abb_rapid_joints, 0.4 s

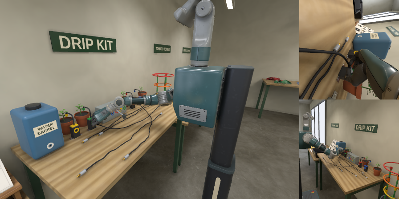R joints 52 21 -62 76 63 -37 -68, 671 59 44, 67 7 -74, -7 100 3, 3, tips 18 34 107, 18 60 108, 6 43 74, -10 41 66, -21 39 60. Torso joints 742. Base. Camera -75 616 513, 48 -82 -31, -86 -51 2
MoveAbsJ [51.7,21.4,-62.0,76.3,63.4,-36.9,-68.4], vmax, fine, tool0;
g_MoveTo 2.7;
Set_thumb [17.6,33.9,106.8];
Set_index [18.0,59.8,108.3];
Set_middle [6.3,43.3,74.3];
Set_ring [-9.6,40.7,66.4];
Set_little [-21.4,38.9,60.0];
Set_torso [742.4];
Set_base [0.0,0.0,0.0];

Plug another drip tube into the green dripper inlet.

MoveAbsJ [51.8,21.0,-61.8,75.3,64.9,-36.5,-69.7], vmax, fine, tool0;
g_MoveTo 0.1;
Set_thumb [19.2,48.4,97.5];
Set_index [21.0,44.7,98.9];
Set_middle [6.3,43.3,71.4];
Set_ring [-9.6,40.7,63.4];
Set_little [-20.9,38.9,57.4];
Set_base [0.0,-0.1,0.0];
